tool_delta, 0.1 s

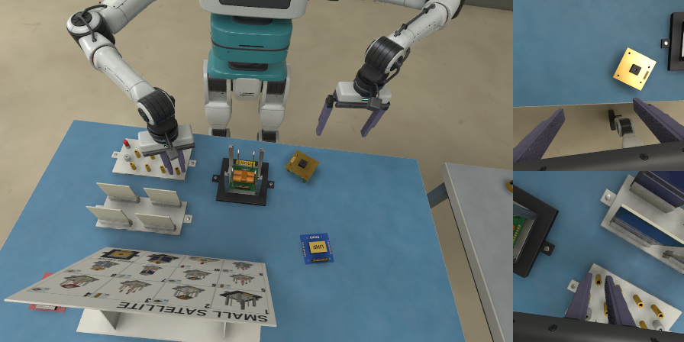R -181 714 422, 0 100 1, -96 0 -28, 24. L 307 614 518, 0 100 0, -100 0 -2, 128. Base. Camera 1603, 7 86 51, 100 -8 0

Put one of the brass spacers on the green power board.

R500500499501501500476 L500500500 B500500500
